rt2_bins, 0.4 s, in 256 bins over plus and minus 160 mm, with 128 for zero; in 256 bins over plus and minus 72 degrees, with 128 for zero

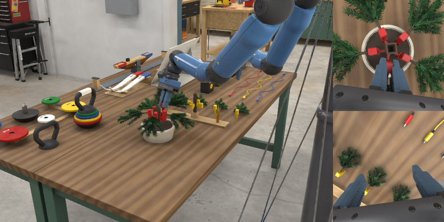R 495 -496 160, 13 0 -99, -67 -74 -9, 94. L 601 24 154, 11 39 -92, 96 -27 0, 13. Base. Camera -234 1297 763, 50 -77 -39, -84 -54 -1

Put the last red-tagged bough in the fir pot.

0 128 128 128 128 128 128 0 128 128 120 128 128 128 255 128 128 128
